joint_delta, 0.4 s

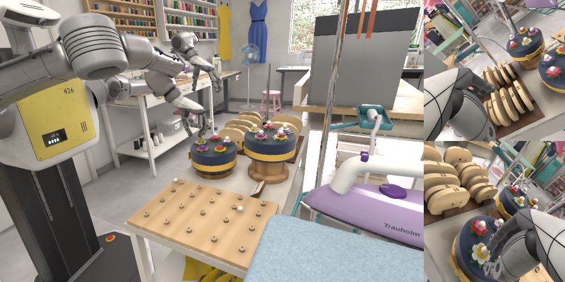R joints 112 9 -82 89 -109 76 -89, 460 255 153, 0 -1 -100, 95 31 0, 20, tips 16 33 134, 25 69 136, 7 69 136, -11 43 71. L joints -10 78 50 114 -94 96 -167, 402 502 270, 0 0 -100, -100 0 0, 104, tips 9 10 133, 25 -112 135, 6 -113 135, -11 -113 131. Torso joints 581. Base. Camera 831 -468 452, -36 85 -38, 93 37 -5

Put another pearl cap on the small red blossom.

R488531498513499477459502t500500500i500502500m500501500r500500500 L500500499500500500501500 B500500500
